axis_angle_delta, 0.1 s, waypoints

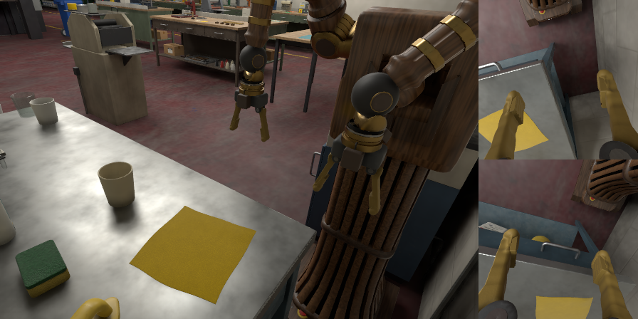R 289 -348 967, 0 1 -100, 0 100 1, 100. L 431 -12 983, -1 0 -100, 0 100 0, 100. Camera 934 76 1335, -70 -49 -52, -60 80 4

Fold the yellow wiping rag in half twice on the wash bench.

right position: 0.1 0.0 -1.8; rotation: -0.59 -0.65 -0.47 0.1
left position: 0.0 0.0 -1.6; rotation: -0.22 -0.91 -0.36 0.1
